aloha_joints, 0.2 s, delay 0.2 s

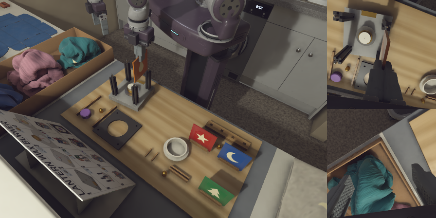R joints 21 17 33 120 0 10 -21, 313 -289 206, 0 0 -100, 0 100 0, 94. L joints -29 13 23 127 0 16 57, 294 58 249, -1 0 -100, -48 88 0, 3. Torso joints 818. Base. Camera 595 617 720, -39 -50 -78, -83 56 6
[-0.508, 0.235, 0.401, 2.223, 0.008, 0.287, 0.996, 0.03, 0.375, 0.293, 0.569, 2.103, -0.007, 0.178, -0.367, 1.00, 0.818, 0.000, 0.000, 0.000]

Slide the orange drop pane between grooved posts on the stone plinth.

[-0.507, 0.259, 0.417, 2.213, 0.009, 0.257, 0.994, 0.00, 0.375, 0.293, 0.569, 2.103, -0.007, 0.177, -0.367, 1.00, 0.818, 0.000, 0.000, 0.000]
